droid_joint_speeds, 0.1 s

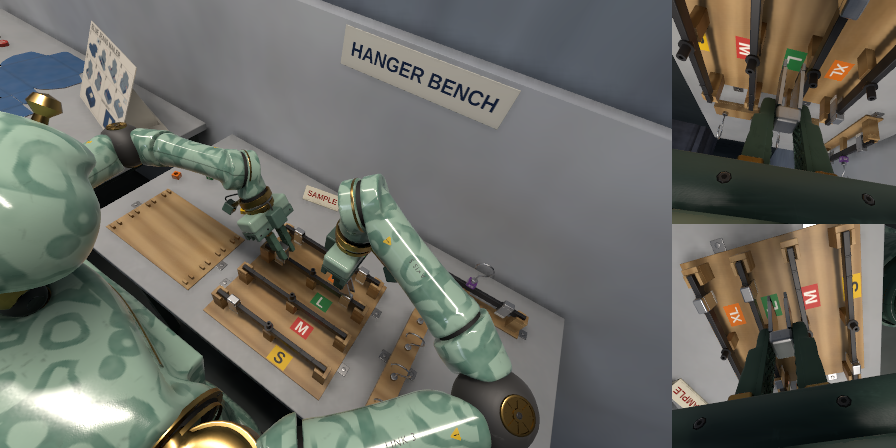R joints 105 49 -74 120 -126 133 115, 419 -204 241, 0 0 -100, -100 2 0, 17. L joints 90 25 -77 109 110 -80 15, 441 -47 168, 0 -55 -83, 100 0 1, 17. Torso joints 266. Base. Camera 125 -293 751, 60 26 -76, 53 -83 14

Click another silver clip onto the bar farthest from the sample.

[-0.01, 0.00, -0.02, -0.04, -0.01, -0.02, -0.03, 1.00, -0.01, -0.02, 0.00, -0.05, 0.01, 0.00, -0.03, 1.00, 0.000, -0.119, 0.109, 0.00]
